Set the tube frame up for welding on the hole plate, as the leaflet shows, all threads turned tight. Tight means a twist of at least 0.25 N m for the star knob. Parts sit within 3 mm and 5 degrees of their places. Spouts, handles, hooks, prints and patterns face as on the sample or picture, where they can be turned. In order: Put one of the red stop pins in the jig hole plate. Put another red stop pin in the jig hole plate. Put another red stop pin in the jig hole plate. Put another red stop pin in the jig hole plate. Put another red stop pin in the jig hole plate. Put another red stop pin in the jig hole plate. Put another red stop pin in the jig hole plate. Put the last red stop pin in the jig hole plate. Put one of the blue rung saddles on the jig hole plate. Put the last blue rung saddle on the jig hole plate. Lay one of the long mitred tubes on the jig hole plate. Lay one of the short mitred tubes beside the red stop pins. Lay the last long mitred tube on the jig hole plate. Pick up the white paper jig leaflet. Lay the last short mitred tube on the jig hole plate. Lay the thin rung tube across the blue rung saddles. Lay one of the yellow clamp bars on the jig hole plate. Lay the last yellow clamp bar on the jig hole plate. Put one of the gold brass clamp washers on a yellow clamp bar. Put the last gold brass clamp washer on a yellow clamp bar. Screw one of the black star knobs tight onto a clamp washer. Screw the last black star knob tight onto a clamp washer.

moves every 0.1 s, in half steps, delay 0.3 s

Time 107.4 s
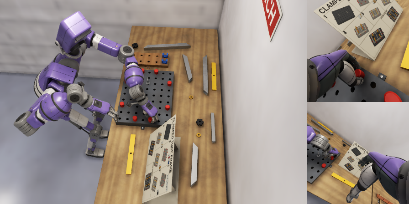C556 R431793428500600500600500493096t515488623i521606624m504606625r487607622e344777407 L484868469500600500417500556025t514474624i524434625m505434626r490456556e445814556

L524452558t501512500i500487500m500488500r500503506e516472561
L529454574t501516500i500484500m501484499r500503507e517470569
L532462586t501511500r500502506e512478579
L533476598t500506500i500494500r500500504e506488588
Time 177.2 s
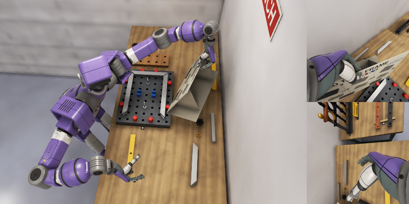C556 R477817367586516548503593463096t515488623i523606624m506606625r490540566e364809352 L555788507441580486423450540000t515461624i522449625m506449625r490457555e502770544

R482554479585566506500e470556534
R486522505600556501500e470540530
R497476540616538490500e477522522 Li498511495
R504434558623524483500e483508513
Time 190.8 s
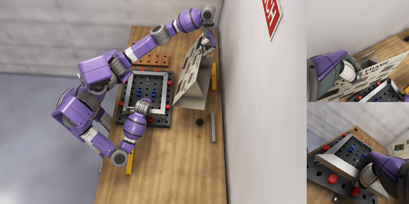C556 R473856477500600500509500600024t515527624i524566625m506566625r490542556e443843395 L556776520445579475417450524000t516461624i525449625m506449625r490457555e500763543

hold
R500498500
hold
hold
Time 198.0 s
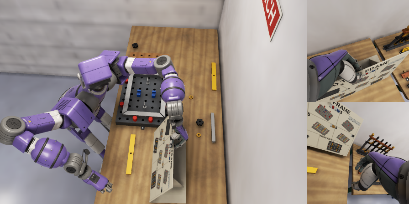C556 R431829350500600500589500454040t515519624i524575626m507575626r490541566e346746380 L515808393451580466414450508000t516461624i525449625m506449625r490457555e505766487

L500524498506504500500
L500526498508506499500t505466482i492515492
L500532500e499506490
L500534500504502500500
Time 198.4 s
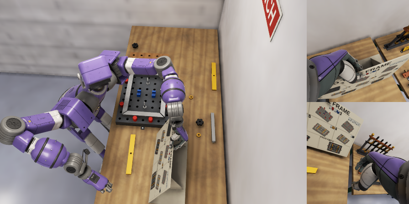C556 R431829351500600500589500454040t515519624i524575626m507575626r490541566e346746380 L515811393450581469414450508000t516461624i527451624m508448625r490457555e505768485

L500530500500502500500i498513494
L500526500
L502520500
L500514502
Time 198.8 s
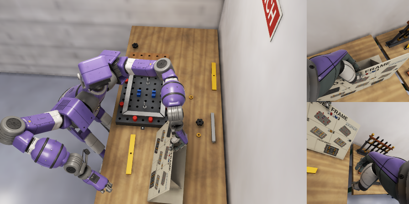C556 R431829351500600500589500454040t515519624i524575626m507575626r490541566e346746380 L515817393449582472414449508000t515461624i521449625m507448625r490457555e505770484

L498510500i495515493
L500504500
L500502500
hold
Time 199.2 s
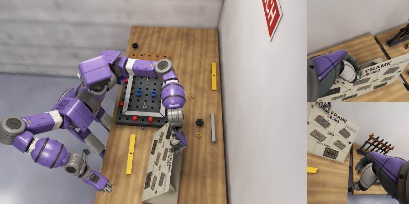C556 R431829351500600500589500454040t515519624i524575626m507575626r490541566e346746380 L515821393449581472414449508000t517461624i526449625m508448625r490457555e506771485

Li492516492
hold
R500498500 L500500500t503474488i494513494m497512493
R500492500 Lt501491497i498504498m499504498
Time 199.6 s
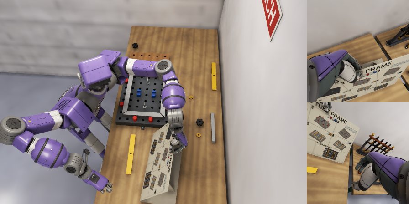C556 R431829351500600500589500454040t515519624i524575626m507575626r490541566e346746380 L515821393449581472414449508000t517461624i526450625m508448625r490457555e506772484

R500482500 L500498500t500501500i500499500m501500500
R500468500 L504492502t500501500i500498500m504499500
R502450500 L508486505t500501500i501498500m502498500
R502432500e471520512 L515476509t500502499m501498499
R500420502e471526508 L519468513t500505500i501493500m501493499r500501502
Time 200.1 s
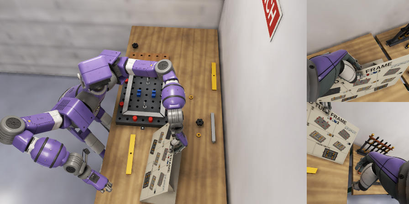C556 R431825350500600500589500454040t515519624i524575626m507575626r490541566e345746382 L516821393449581472414449508001t517463624i527448625m507447626r490457555e506772484

R500420504e478518508 L523460514t499510500i498487500m500487499r500501505
R500430502e490504507 L523456514t499515501i498484500m499484500r500503506
R500450500500500502500e496500504 L505450512t499514500i499485500m499486500r500502507
R500470500 L482450505t499508500i498491500r500501505
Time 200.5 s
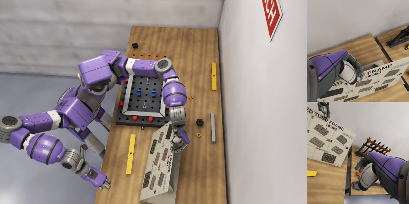C556 R432810351500600500589500454040t515519624i524575626m507575626r490541566e340749384 L519815396449581472414449508013t516468624i528441625m508439625r490458558e506770486

R500488500 L480462501m499497500r500500504
L492476503i498499500
R502500500 L511484511502500498500
L526490524504500494500
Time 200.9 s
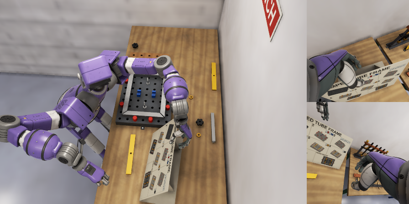C556 R432803351499600500589501454040t515519624i524575626m507575626r490541566e339749385 L518806397449581472414449508039t515480624i525427625m507426625r490460564e505765487

L539506539505500490500
L548524549507502487500e509498537
L556544558507502485500
L563554564509502485500
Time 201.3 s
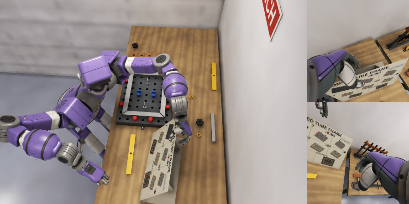C556 R432803351499600500589501454040t515519624i524575626m507575626r490541566e339749385 L521803401452583473413452507040t515481624i524426625m506426625r490460566e505764489

R500500500 L565564568509502483500
L567568567509502483500
L565568566509500483500
L565570566509500483500e511524541
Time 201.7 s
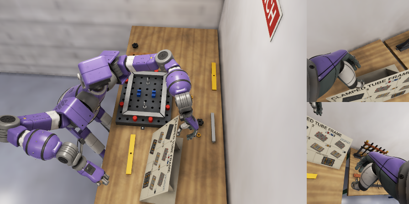C556 R432803351499600500589501454040t515519624i524575626m507575626r490541566e339749385 L533812413460589478408460506040t515481624i524426625m506426625r490460566e508767499

L565570568509502483500e509522539
L565570568509502483500e507528542
L565572568509502483500e507528536
L565568564509502483500
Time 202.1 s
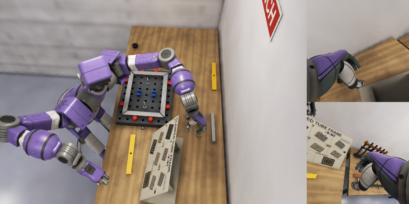C556 R432803351499600500589501454040t515519624i524575626m507575626r490541566e339749385 L549828428472595485404472505040t515481624i524426625m506426625r490460566e511773508

L567568565509500481500
L565572566509500483500
L563572564507500483500
L561574562507502483500
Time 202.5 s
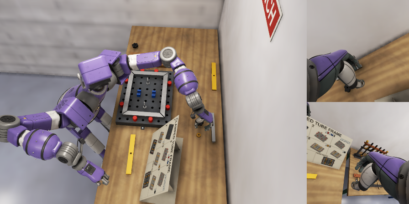C556 R432803351499600500589501454040t515519624i524575626m507575626r490541566e339749385 L561841441482598491402482505040t515481624i524426625m506426625r490460566e512779515

L556578560509502485500e503538510
L552574552507500487500e502536502
L541568539505500490500e502532496
L530558530503500492500
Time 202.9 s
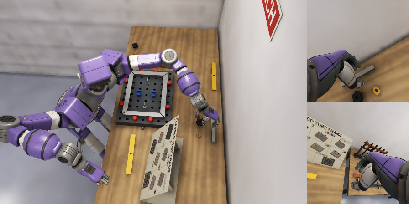C556 R432803351499600500589501454040t515519624i524575626m507575626r490541566e339749385 L576858456494600497400494505040t515481624i524426625m506426625r490460566e513787518

L517540517502500494500
L507526508502500496500
L502514502
hold
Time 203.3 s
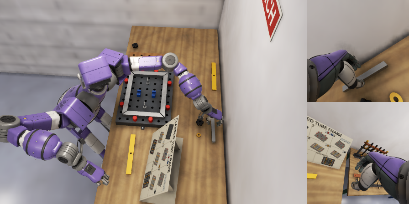C556 R432803351499600500589501454040t515519624i524575626m507575626r490541566e339750385 L583870462499600500400499505040t515481624i524426625m506426625r490460566e513793518

hold
hold
L500506500t500495500i500504500m500504500
L500516498498502500500
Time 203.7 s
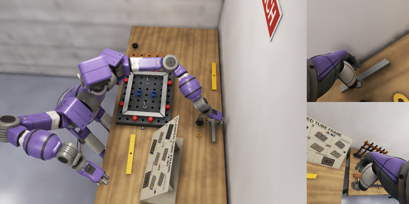C556 R432803351499600500589501454040t515519624i524575626m507575626r490541566e339750385 L583872462500600501400500505040t515481624i524426625m506426625r490460566e513794517

L498526498i500504500m500504500
L498530498t500496500i500504500m500504500
L500526498i500504500m500504500
L500518500t500497500i500504500m500504500
L500510500t500496500i500504500m500504500
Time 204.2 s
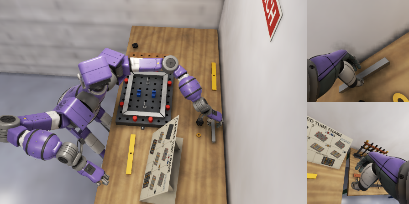C556 R432803351499600500589501454040t515519624i524575626m507575626r490541566e339750385 L583876462500600500400500506031t515476624i524430625m506430625r490460566e513797517

Li500504500m500504500
Lt500496500i500504500m500504500
Lt500496500i500505500m500504500
Lt500496500i499500500m500499500
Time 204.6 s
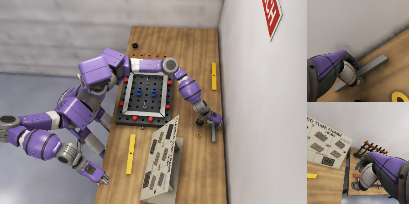C556 R432803351499600500589501454040t515519624i524575626m507575626r490541566e339750385 L583879462500600500400500506020t515471624i524436625m506436625r490460566e513799516

Lt500496499i499502499m500501499
Lt501488496i499506498m500505498r500500498
Lt502482493i499510496m499510496r500500497
L500492500t502481493i498511496
L500482500t502480493m499510496r500500497
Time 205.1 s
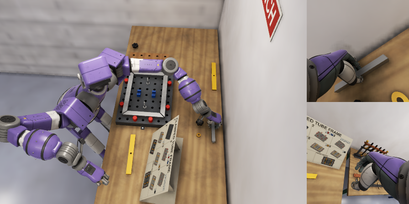C556 R432803351499600500589501454040t515519624i524575626m507575626r490541566e339750385 L583879462500600500400500506016t515469624i524437625m506437625r490460566e513799516

L494464502500504500500r500500497
L485452509500508500500e498462530
L465440519500518500500r500500497
L446434528500530500500
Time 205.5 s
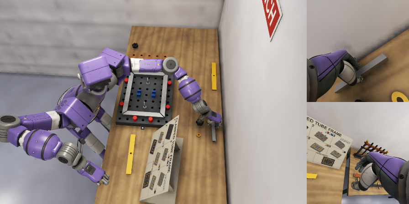C556 R432803351499600500589501454040t515519624i524575626m507575626r490541566e339750385 L582876462500600500400500507015t515468624i523438625m505439624r490460561e513797517

L427442539500540502500
L413450546500548502500r500499498
L399464551500554502500e450482616
L388472556500562502500
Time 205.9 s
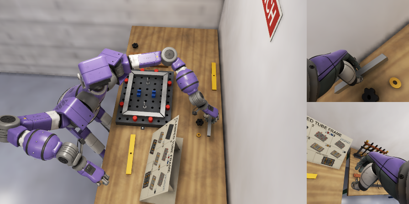C556 R432803351499600500589501454040t515519624i524575626m507575626r490541566e339749384 L572864468501600500403501526015t515468624i523438625m505439625r490460559e510788533

L386480558500562502500t501480493i499510497r500499499
L386480560500564502500
L386480558500564502500
L384480558500564502500r500499499
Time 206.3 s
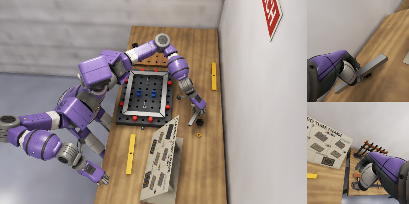C556 R432803351499600500589501454040t515519624i524575626m507575626r490541566e339750385 L548858480501600500425500566015t515468624i523438625m505439625r490458557e497787557

L382486559500564502500
L386492558500564502500
L390496556500562502500
L396498554500558502500
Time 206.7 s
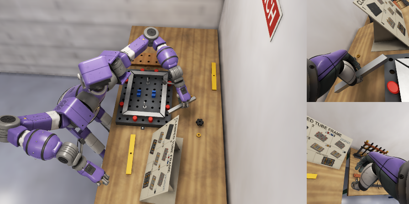C556 R432803351499600500589501454040t515519624i524575626m507575626r490541566e339750385 L524855492501600500461500592015t515468624i523438625m505438625r490457556e479794575

L413498544500548502500
L432498535500538504500
L454498523500526504500
L473500516500516502500e478512506
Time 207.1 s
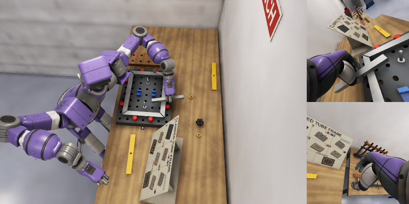C556 R432803351499600500589501454040t515519624i524575626m507575626r490541566e339750385 L505854502501600500497500600015t515468624i523438625m505438625r490457556e462800583

L486500507
L494498502500504500500
hold
hold
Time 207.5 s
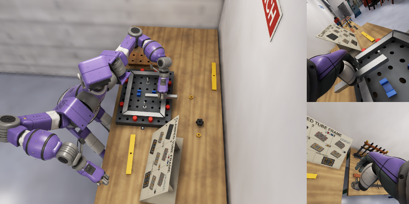C556 R432803351499600500589501454040t515519624i524575626m507575626r490541566e339749385 L500854505501600500507500600015t515468624i523438625m505438625r490457556e457802585

B499500500
B491501500
B476502500
L496496502500500500500 B460503501
B449503501
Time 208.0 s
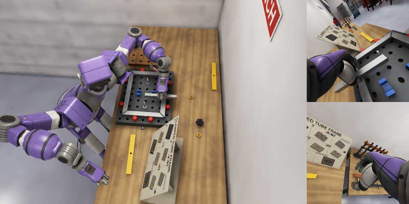C556 R431803351499600500589501454040t515519624i524575626m507575626r490541566e338749385 L499855505500600500508500600015t515468624i523438625m505438625r490457556e456802585

B447504501
L498498500 B454503500
B466502500
B484501500
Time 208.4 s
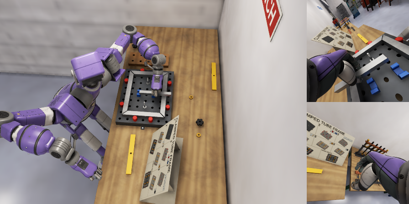C556 R415802361500600500589500454040t515519624i524575626m507575626r490541566e323749394 L482854515500600500508500600015t515468624i523438625m505438625r490457556e441802595

hold
hold
hold
hold
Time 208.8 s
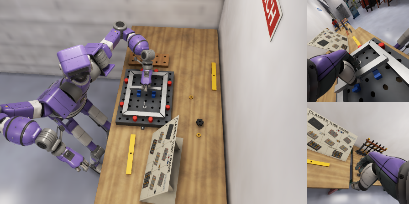C556 R406802366500600500589500454040t515519624i524575626m507575626r490541566e315749399 L474854520500600500508500600015t515468624i523438625m505438625r490457556e432802600

hold
hold
hold
hold
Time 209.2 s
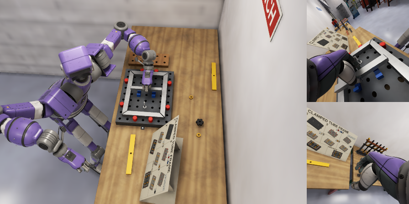C556 R408803366499600500589501455040t515519624i524575626m507575626r490541566e316749399 L475854520500600500508500600015t515468624i523438625m505438625r490457556e433802599

hold
L500502500
L500508500
L500516500
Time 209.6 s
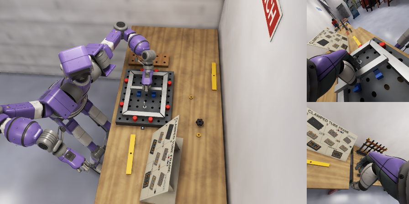C556 R408803366499600500589501455040t515519624i524575626m507575626r490541566e315749399 L476854520500600500508500600015t515468624i523438625m505438625r490457556e433802599

L500522500
L500520500
L500514500
L500506500
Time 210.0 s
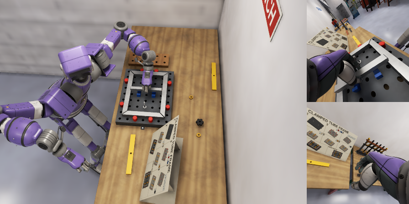C556 R408803366499600500589501455040t515519624i524575626m507575626r490541566e315749399 L475857520500600500508500600015t515468624i523438625m505438625r490457556e433801599

hold
hold
L500498500
L500500500
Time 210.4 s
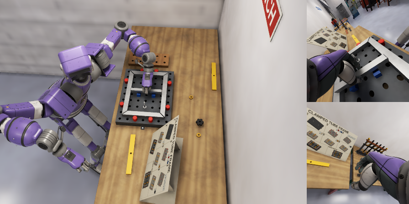C556 R408803366499600500589501455040t515519624i524575626m507575626r490541566e315749399 L475860520500600500508500600015t515468624i523438625m505438625r490457556e434801599

L498502500
L498506500500502498500
L500508500
L500510500t500481493
L500510500
L500510500
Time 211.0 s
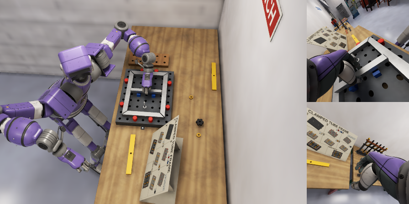C556 R408803366499600500589501455040t515519624i524575626m507575626r490541566e315749399 L475861520501600500508500600015t515468624i523438625m505438625r490457556e434801599

L500510500
L500510500
L498512500
L500510500
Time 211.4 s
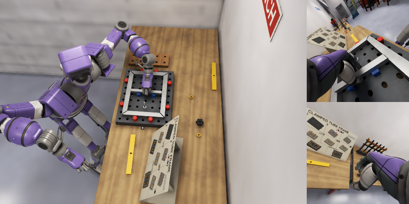C556 R408803366499600500589501455040t515519624i524575626m507575626r490541566e315749399 L475863520501600500508500600015t514468624i523439625m505438625r490457556e434801599

L500510500
L500508500
L500506500
hold
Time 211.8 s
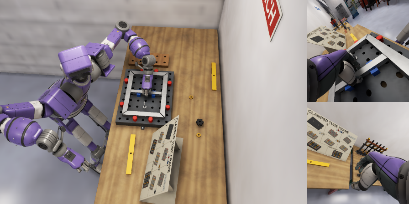C556 R408803366499600500589501455040t515519624i524575626m507575626r490541566e315749399 L475866520501600500508500600015t514468624i523438625m505438625r490457556e435800599

hold
L500500500t501483495i499508498m500508497
Lt500493498i500503499m500503499
L500492500t500501500i500499500m500499500
L500484498t500501500m500499500
L501466490t500501500i500498500m500499500
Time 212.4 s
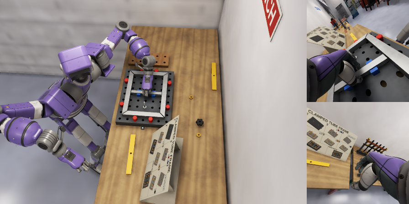C556 R408803366499600500589501455040t515519624i524575626m507575626r490541566e315749399 L475867520501600500508500600015t514469624i523438625m505438625r490457556e435800599

L501452480t500502500i500498500m500498500
L503436464t500504500i500495500m500495500r500500501
L504428450t501510500i500490500m500490500r500501505
L502428438t501514500i500486500m500486500
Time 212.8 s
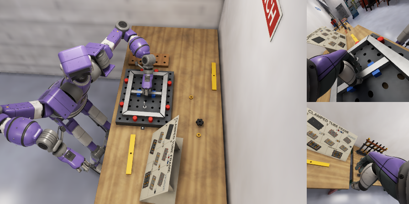C556 R408803366499600500589501455040t515519624i524575626m507575626r490541566e315749399 L476859517501600500508500600020t514471624i524436625m505436625r490457556e436800599

L501438432m501488500r500501505
L500458420r500501505
L499478408i500498500r500501505
L496496394i500499500r500501504
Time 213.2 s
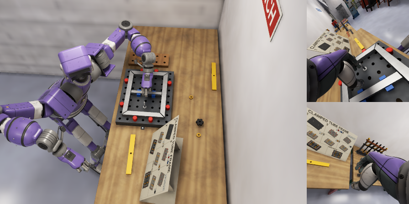C556 R408803366499600500589501454040t515519624i524575626m507575626r490541566e315749399 L476845504501600500508500600048t515485624i524422625m506421625r490458561e446796595

L494508384500496500500
L490518392500486500500e584468412
L489526403498474500500e572474413
Re502500500 L485528409498458500500e562494413
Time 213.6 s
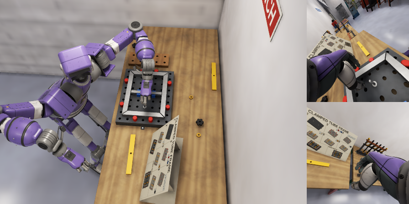C556 R408803366499600500589501454040t515519624i524575626m507575626r490541566e315749399 L475844485501600501508499600051t515486624i524421625m506420625r490460566e466788581

Re500502500 L484528415498444500500e558514408
L484526415498436498500
L484526415498434498500
L480526413498434498500
